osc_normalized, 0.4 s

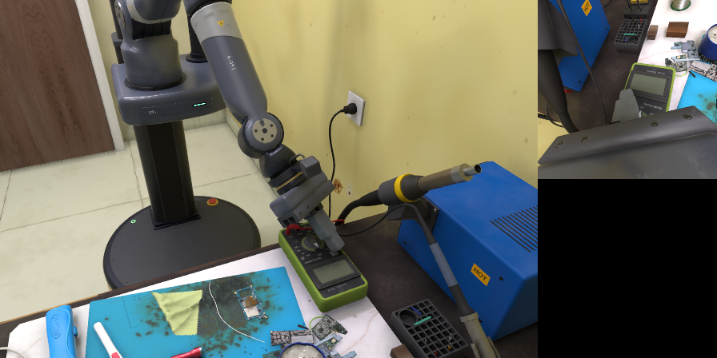R 715 189 57, 62 36 -69, 50 -86 0, 0. Camera 1131 -94 541, -76 30 -58, 37 93 -1

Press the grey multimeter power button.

[-0.001, 0.001, -0.009, -0.006, -0.002, -0.009, 1.00]
